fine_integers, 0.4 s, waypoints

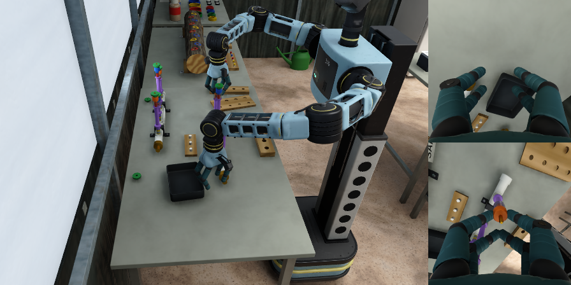R 496 -134 194, -5 -2 -100, -86 -50 6, 16, tips 19 -15 128, 19 17 130, -19 4 126, -19 -5 126. L 556 314 117, 0 0 -100, 87 49 0, 46, tips 19 31 131, 19 -31 131, -19 -32 131, -19 31 131. Base. Camera 637 1141 904, -8 -79 -61, -100 8 2
49647,-13439,19394,26835,-15432,-571,1595,1854,-1486,12821,1857,1730,13013,-1857,422,12593,-1857,-481,12600,55558,31384,11684,15786,27156,-2,4563,1856,3107,13125,1857,-3075,13149,-1857,-3157,13143,-1857,3058,13090,0,0,0

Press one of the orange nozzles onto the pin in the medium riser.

49525,-13432,19424,26833,-15432,-565,2347,1882,-1952,12885,1857,2156,13072,-1857,862,12638,-1857,-922,12641,55500,31397,11691,15781,27151,3,4607,1855,3171,13127,1857,-3101,13150,-1857,-3149,13150,-1857,3076,13087,2,-7,-2
